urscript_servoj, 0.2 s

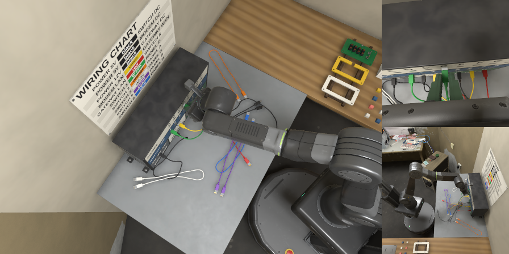R joints -23 39 68 -7 42 13, 714 194 961, 49 12 -86, 25 -97 1, 12. Torso joints 358. Base. Camera 436 434 1878, 23 -20 -95, -68 -73 -1
servoj([-0.4098, 0.6877, 1.1904, -0.1214, 0.7409, 0.2200])
rq_move(228)
set_torso([0.358])
set_base([0.000, 0.000, 0.0000])

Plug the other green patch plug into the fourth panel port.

servoj([-0.4074, 0.7066, 1.1612, -0.1237, 0.7402, 0.2197])
rq_move(254)
set_base([0.000, 0.000, -0.0001])
